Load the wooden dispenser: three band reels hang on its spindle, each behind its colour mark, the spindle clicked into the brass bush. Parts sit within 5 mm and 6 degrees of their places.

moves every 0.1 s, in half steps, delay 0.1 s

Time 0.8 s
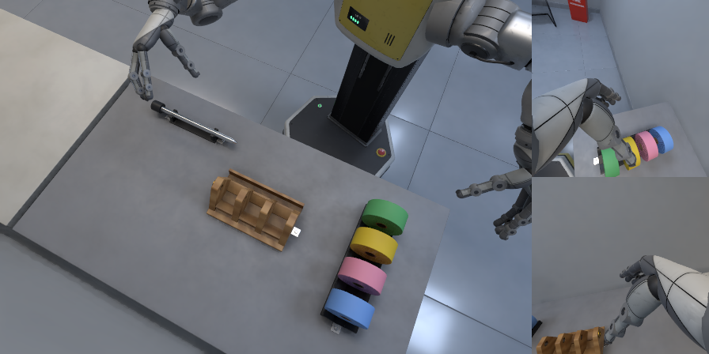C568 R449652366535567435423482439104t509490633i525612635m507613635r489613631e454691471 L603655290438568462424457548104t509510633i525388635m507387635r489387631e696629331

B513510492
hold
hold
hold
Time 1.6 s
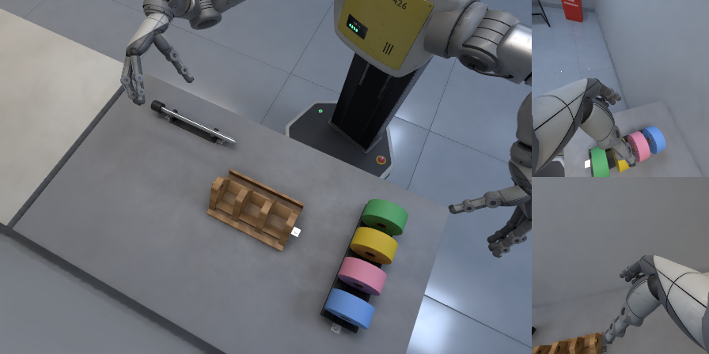C568 R447652365535567434422482440104t509490633i525612635m507613635r489613631e454691469 L600654287437568463424457549104t509510633i525388635m507387635r489387631e694629325

hold
hold
L495508497497508497500t500499500i500501500m500501500r500501500
L490516492495518495500t501496501i500504501m500504500r500504500
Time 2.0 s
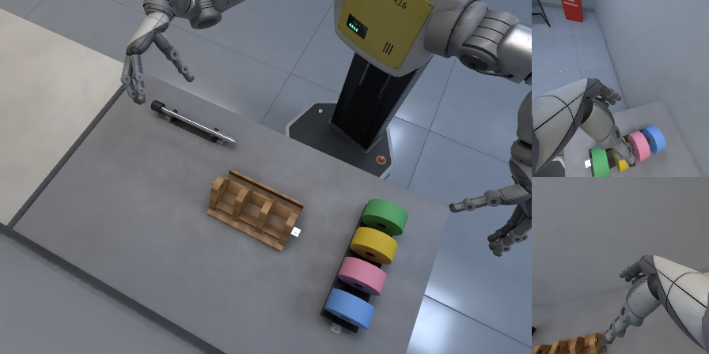C568 R447652366534567434422481440104t509490633i525612635m507613635r489613631e454691469 L600655287437568464425458551104t509510633i525388635m507388635r489387631e694629325

L485522490492528494500t501493500i500507500m500508500r500507500
L480528487492534492500t501491500i500509500m500510500r500509500
L480532487491536490500t502490500i500509500m500510500r500510500
L479532485489536491500t502490500i500509500m500510500r500511500
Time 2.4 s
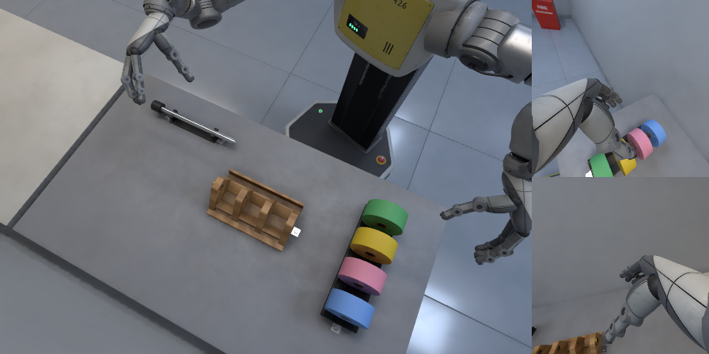C568 R447652366534567434422481440104t509490633i525612635m507613635r489613631e454691469 L596660284434570473435464567087t510501634i525398635m506397635r489396631e695632326

L477530486490536492500t502490500i500510500m500510500r500511500
L477530486490536492500t501495500i500504500m500505500r500505500
L477532486489536491500t501496500i500504500m500505500r500504500
L477532486489536491500t500496500m500501500e500494500
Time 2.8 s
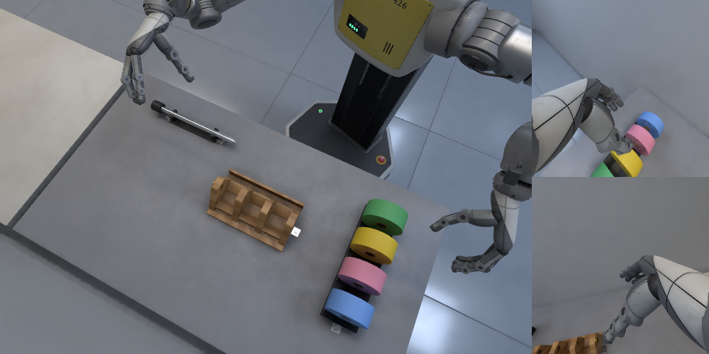C568 R447652366534567434422481440104t509490633i525612635m507613635r489613631e454691469 L591668281434574486454474585067t512490634i525407636m506407635r489407631e696635327

L477532486489536491500t501486500i500508500m500504500e498488499
L477532486490536492500t500499500i500501500m500501500r500501500
L477530486490536492500
L477530486489536491500i500498500
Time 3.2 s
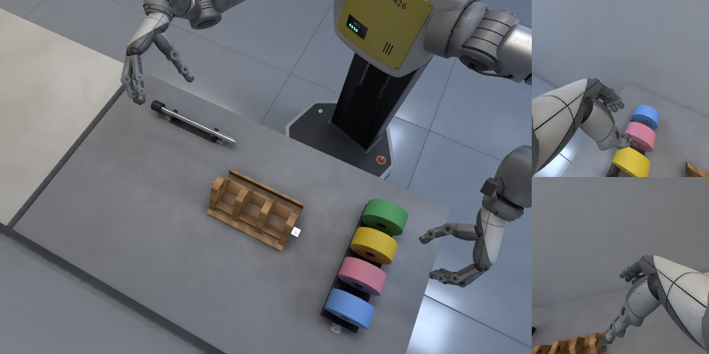C568 R447652366534567434422481440104t509490633i525612635m507613635r489613631e454691469 L586675278437578499477483596057t513484634i525412636m506411635r489409631e696634327

L475532486489538491500
L475530486490538492500
L475530486490536492500
L473530487489536491500
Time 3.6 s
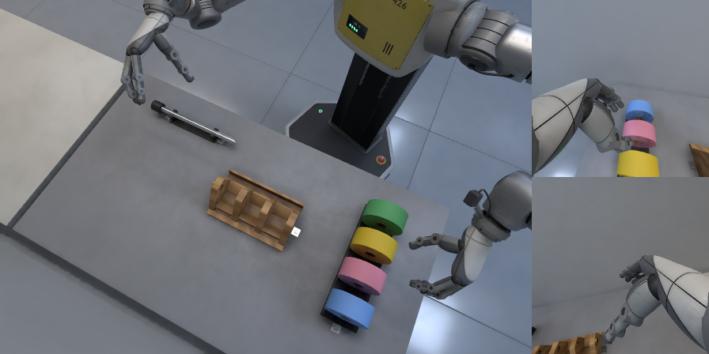C568 R447652365534567434422481440104t509490633i525612635m507613635r489613631e454691469 L580683275444582510504491600061t512488634i525410636m506410635r489409631e692629324

L473530487489536491500
L476530488492536492500
L478528489492534492500
L479524485490530492500
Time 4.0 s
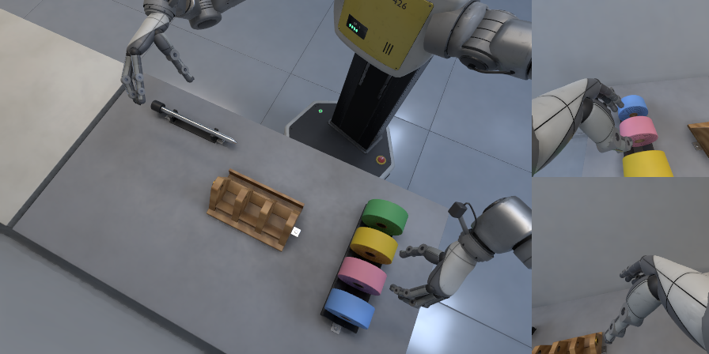C568 R447652365534567434422481440104t509490633i525612635m507613635r489613631e454691469 L575691272455587518531496595061t512488634i525410636m506410635r489409631e680611319

L484518488491524496500
L492512492493516498500
L497504497
L499498502
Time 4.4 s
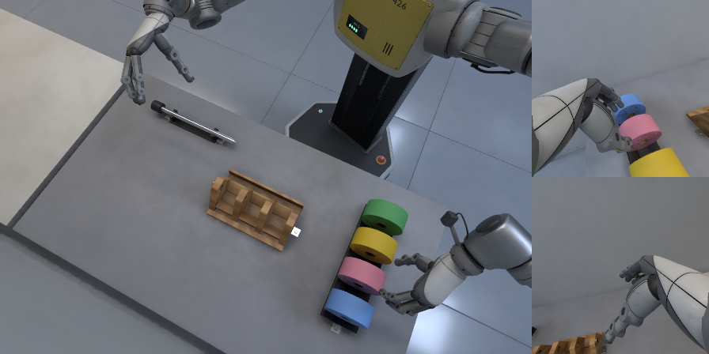C568 R447652365534567434422481440104t509490633i525612635m507613635r489613631e454691469 L572695269461590520546500589061t512488634i525410636m506410635r489409631e671607315

L499496504501500502500
hold
hold
L494518508
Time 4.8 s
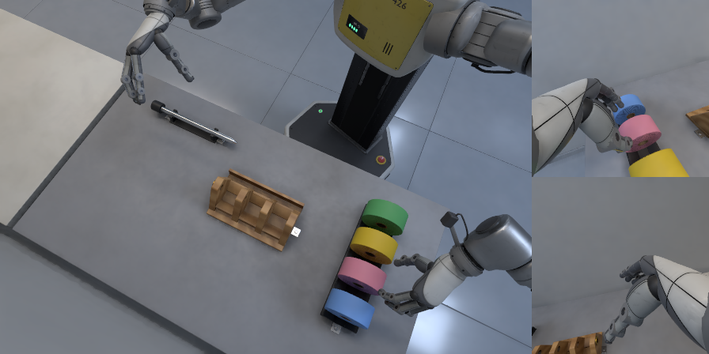C568 R447652366534567434422481440104t509490633i525612635m507613635r489613631e454691469 L572695269461590521546500589061t512488634i525410636m506410635r489409631e671608315

L485538514
L480548516
L479546514t500498500i500502500m500502500r500502500
L483538513t501495500i500505500m500505500r500505500
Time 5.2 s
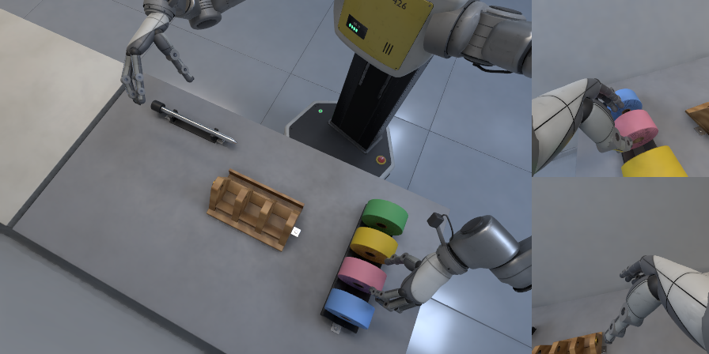C568 R447652365534567434422481440104t509490633i525612635m507613635r489613631e454691469 L569703271461590521546499589061t512488634i525411636m506410635r489410631e665607312

L488528510m500505500r500505500
L494514508t501496500i500505500m500505500r500505500
Lt501496500i500500499m500499500r500505500
L501498504i500499500m500499500r500505500
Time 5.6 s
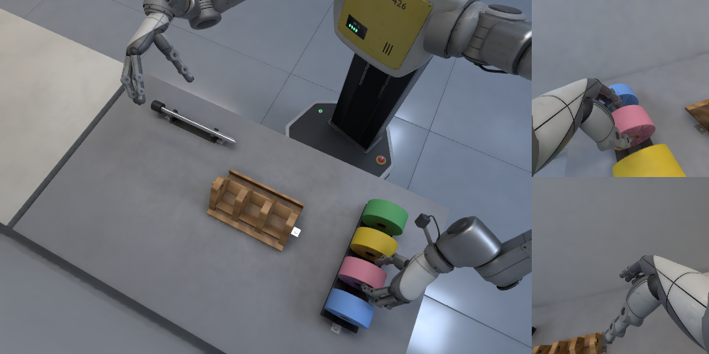C568 R447652365534567434422481440104t509490633i525612635m507613635r489613631e454691469 L566709272461590521546500589051t513482634i525416636m506415635r489415631e658607309

Lt501497500m500498500r499500500
Lt501497500r500499500
Lt501486498i499509499m500505499r500502499
Lt503470492i499519497m500511498r500505499
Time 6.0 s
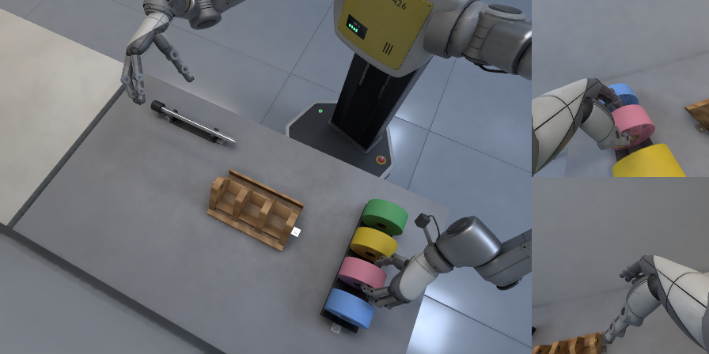C568 R447652366534567434422481440104t509490633i525612635m507613635r489613631e454691469 L566709272461590521546500589049t514479634i525414636m506413635r488415632e658607309

Lt504459485i498526494m500514497r500507499
L501494504t504460485r500507499
L502492506t504459484i498527493m499515496r500507499
Lt504459484
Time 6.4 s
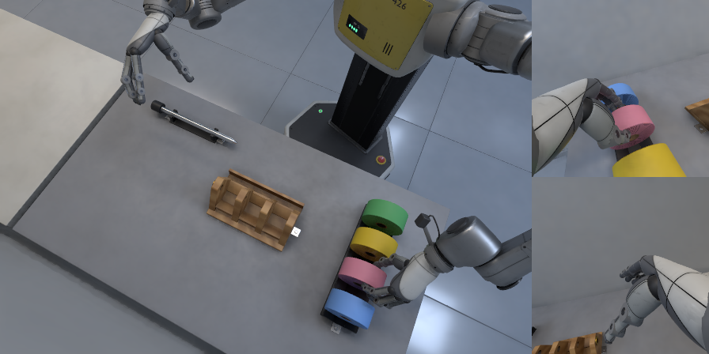C568 R447652365534567434422481440104t509490633i525612635m507613635r489613631e454691469 L566709272461590521546500589042t514475633i524417635m507417635r488417631e658607309

Lt504459483
Lt504458483i498526493
Lt504458483
L502484501496502499500t504458483r500507499
L510462497493508498500t504458483
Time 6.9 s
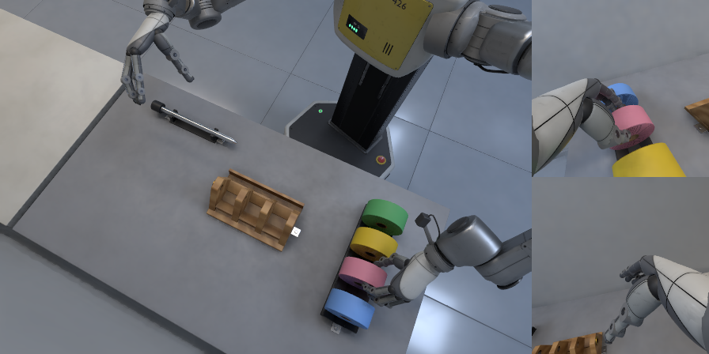C568 R447652365534567434422481440104t509490633i525612635m507613635r489613631e454691469 L566709273461590521546500589042t514475634i524418635m506417635r488417631e658607309

L517436495489514497500t504458483
L526412495484520496500t504458483
L517404502482526495500t504458483
L503418510479530493500t504458483
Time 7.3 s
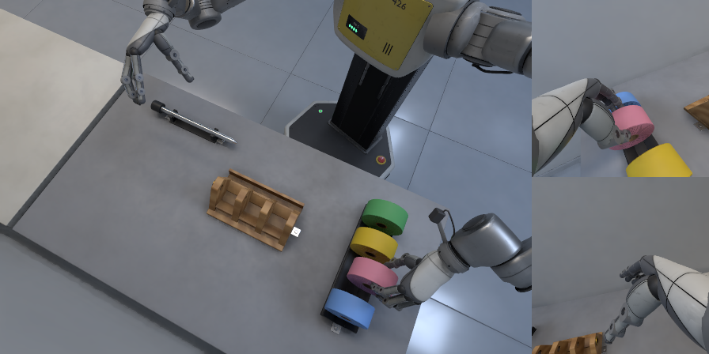C568 R447652365535567434422481440104t509490633i525612635m507613635r489613631e454691469 L570697271465592517554506584042t514476634i524418635m506417635r488418631e669607314

L487438520479532493500t504458483
L475454530479530493500t503458483
L466468536478530494500t503458483
L458478543478530494500t503458483e478498487
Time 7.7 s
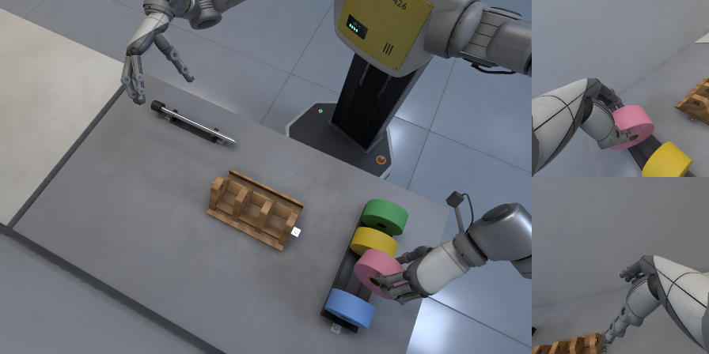C568 R447652365534567434422481440104t509490633i525612635m507613635r489613631e454691469 L568684273473596509572514568042t514476634i524418635m506417635r488418631e675609317

L455488546479530493500t503458483e468502482
L451494549479530493500t503458483e462492482
L445494550480530495500t503458483e451488480
L445498550479530493500t503458483e449484481
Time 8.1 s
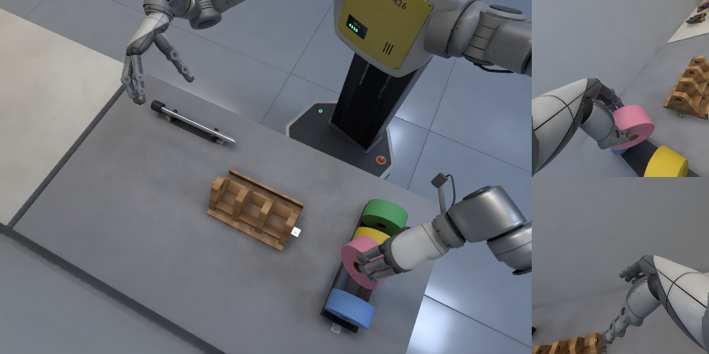C568 R447652365534567434422481440104t509490633i525612635m507613635r489613631e454691469 L559682282479598499586519547042t514476634i524418635m506417635r488418631e670608314

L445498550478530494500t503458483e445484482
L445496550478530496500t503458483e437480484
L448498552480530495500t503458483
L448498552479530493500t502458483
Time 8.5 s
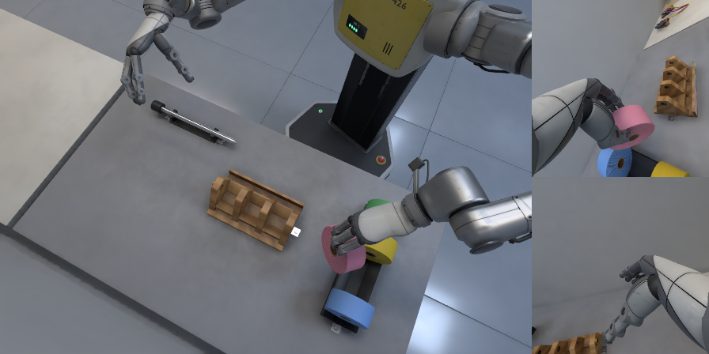C568 R447652365534567434422481440104t509490633i525612635m507613635r489613631e454691469 L545683293482597486596520520042t514476634i524418635m506417635r488418631e655603310

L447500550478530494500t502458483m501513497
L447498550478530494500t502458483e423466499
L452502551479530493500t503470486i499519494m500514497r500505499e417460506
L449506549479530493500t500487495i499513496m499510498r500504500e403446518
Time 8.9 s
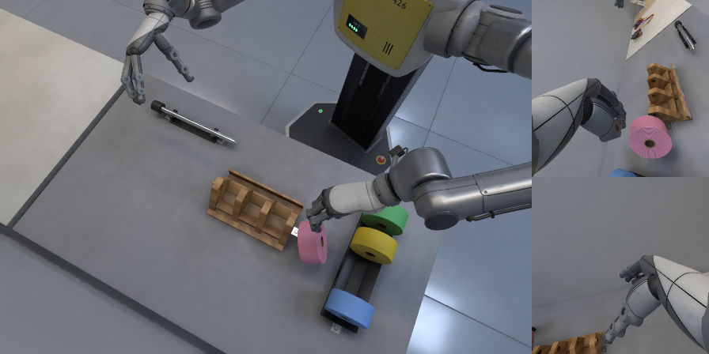C568 R447652366534567434422481440104t509490633i525612635m507613635r489613631e454691469 L535683302483595476599517497000t520445624i523436631m507429632r488424630e644598309

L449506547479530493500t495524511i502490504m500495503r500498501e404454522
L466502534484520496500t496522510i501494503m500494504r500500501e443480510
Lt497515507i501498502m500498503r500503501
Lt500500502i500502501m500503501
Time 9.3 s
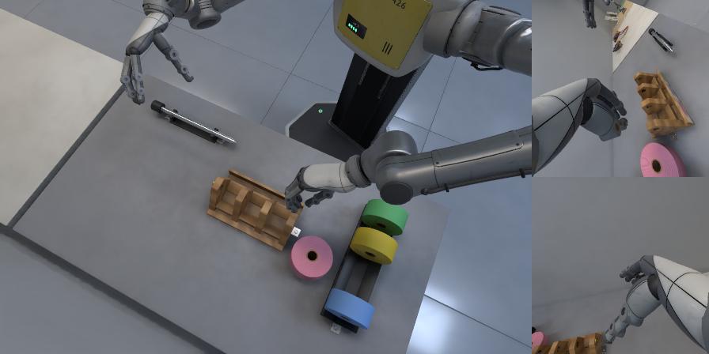C568 R446652366535567434422481440104t509490633i525612635m507613635r489613631e454691469 L524684310481592465596510475017t517462633i524430635m506429635r488425631e627589313

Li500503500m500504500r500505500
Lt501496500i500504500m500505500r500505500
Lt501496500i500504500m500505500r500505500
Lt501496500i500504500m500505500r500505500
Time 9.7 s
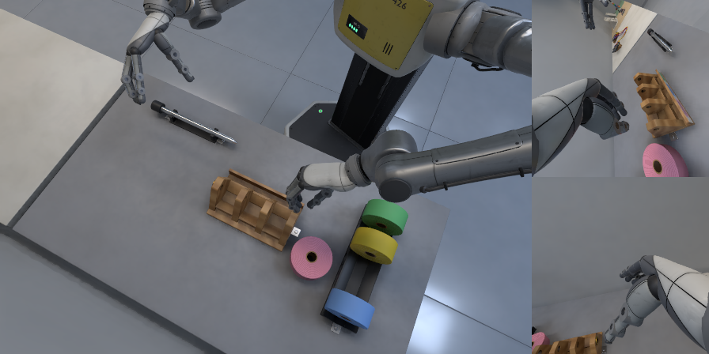C568 R447652366534567434422481440104t509490633i525612635m507613635r489613631e454691469 L525684310481592466596510475009t517459634i525434635m506434635r488431631e627589313

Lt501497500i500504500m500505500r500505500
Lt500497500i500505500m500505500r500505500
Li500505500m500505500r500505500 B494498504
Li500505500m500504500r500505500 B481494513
